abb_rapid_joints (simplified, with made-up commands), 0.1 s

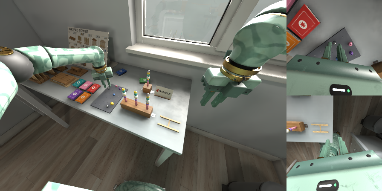R joints 136 47 -108 121 -100 101 -142, 440 -188 212, 0 1 -100, 0 -100 -1, 26. L joints 111 35 -119 62 131 -83 72, 645 318 44, 1 -1 -100, 43 -90 1, 19. Torso joints 206. Base. Camera 205 11 476, 66 9 -74, 14 -99 0
T_ROB_R: MoveAbsJ [136.1,46.5,-107.9,120.7,-99.9,101.4,-141.7], v10, fine, tool0;
T_ROB_R: g_MoveTo 26.5;
T_ROB_L: MoveAbsJ [110.9,35.3,-118.5,62.4,130.9,-83.2,72.3], v10, fine, tool0;
T_ROB_L: g_MoveTo 18.7;
Set_torso [205.8];
Set_base [0.0,0.0,0.0];

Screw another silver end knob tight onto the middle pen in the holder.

T_ROB_R: MoveAbsJ [136.1,46.5,-107.9,120.6,-99.9,101.4,-141.7], v10, fine, tool0;
T_ROB_L: MoveAbsJ [109.5,34.8,-118.2,61.4,130.3,-82.3,71.1], v60, fine, tool0;
